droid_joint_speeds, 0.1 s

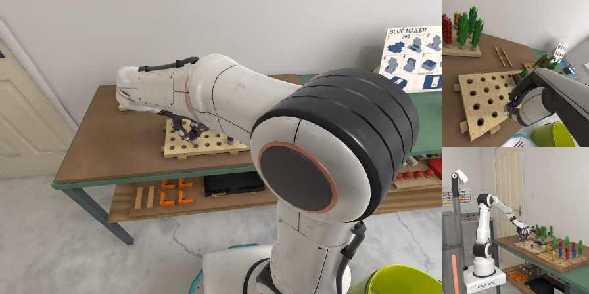R joints -38 7 108 -64 83 80, 533 201 109, 0 -1 -100, 64 -77 1, 17, tips 21 48 177, 34 86 178, 9 86 177, -14 60 79, -31 59 72. Torso joints 326. Base. Camera 18 150 629, 65 -7 -76, -10 -100 0

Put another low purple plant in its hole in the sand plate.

[-0.01, 0.01, 0.01, 0.00, -0.02, 0.03, 0.99, 0.000, 0.000, 0.000, 0.000, 0.000, 0.000, 0.000, 0.000, 0.000, 0.000, 0.000, 0.000, 0.000, 0.000, 0.000, 0.000, 0.000, 0.000, 0.00]
